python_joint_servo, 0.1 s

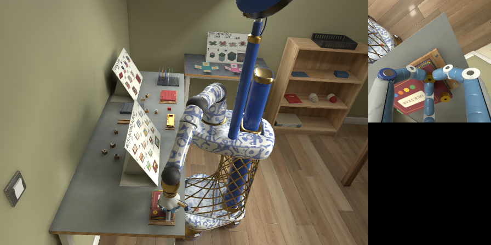R joints -76 68 4 57 -5 55 43, 188 595 37, 0 -1 -100, 79 61 0, 13, tips 0 -14 131, 13 7 131, -12 6 132. Torso joints 593. Base. Camera 67 1292 1060, 10 -80 -59, -98 -17 7
arm.servo_j([-1.324, 1.189, 0.077, 1.000, -0.093, 0.966, 0.747])
arm.gripper.move(0.013)
arm.move_thumb(0.000, -0.014, 0.131)
arm.move_index(0.013, 0.007, 0.131)
arm.move_middle(-0.012, 0.006, 0.132)
torso.move(0.593)
base.move(0.000, 0.000, 0.000)

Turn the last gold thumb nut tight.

arm.servo_j([-1.343, 1.188, 0.036, 0.997, -0.043, 0.969, 0.934])
arm.gripper.move(0.000)
arm.move_thumb(0.000, -0.003, 0.124)
arm.move_index(-0.004, -0.002, 0.119)
arm.move_middle(0.003, -0.002, 0.119)
